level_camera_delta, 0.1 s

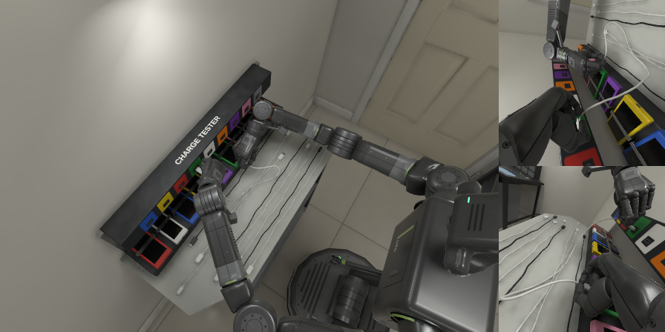R -18 995 540, -3 97 -24, -62 -20 -75, 0, tips 21 39 107, 19 53 110, 7 44 67, -10 42 60, -22 40 54. L -156 866 439, -59 71 39, -56 0 -83, 4, tips 17 -33 106, 18 -61 108, 6 -43 74, -10 -40 66, -22 -39 59. Base. Camera 1049, -1 88 48, 100 1 0

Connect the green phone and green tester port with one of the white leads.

R499501500501499499500t500520486i504481484m500500500r500500499l500501499 L498500501500500500497t500499500i500504500m500500499r500500499l501500499
